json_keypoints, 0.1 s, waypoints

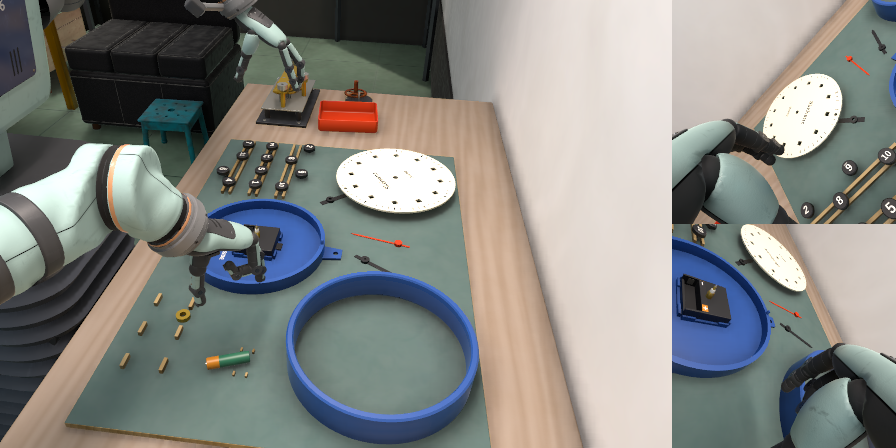R 456 -162 85, 0 0 -100, 76 64 0, 44, tips 13 0 105, 13 76 106, 5 37 62. L 413 236 179, -7 0 -100, -100 0 7, 81, tips 13 10 103, 18 -89 104, 3 -90 105. Base. Camera 621 -597 520, -8 79 -60, 99 12 3
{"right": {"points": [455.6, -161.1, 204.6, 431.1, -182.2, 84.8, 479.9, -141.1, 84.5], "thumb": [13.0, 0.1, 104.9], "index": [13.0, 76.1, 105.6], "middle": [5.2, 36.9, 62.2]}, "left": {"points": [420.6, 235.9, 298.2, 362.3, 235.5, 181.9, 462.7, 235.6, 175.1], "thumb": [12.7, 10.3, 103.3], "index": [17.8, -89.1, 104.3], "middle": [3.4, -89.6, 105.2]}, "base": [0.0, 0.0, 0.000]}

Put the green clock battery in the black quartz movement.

{"right": {"points": [459.6, -204.1, 200.2, 430.8, -218.4, 80.4, 487.9, -191.0, 80.1], "thumb": [13.0, 0.7, 104.5], "index": [12.0, 78.2, 105.4], "middle": [5.2, 35.9, 62.4]}, "left": {"points": [421.9, 236.7, 297.8, 362.7, 236.4, 182.0, 463.0, 236.5, 174.4]}, "base": [0.2, -0.3, -0.001]}
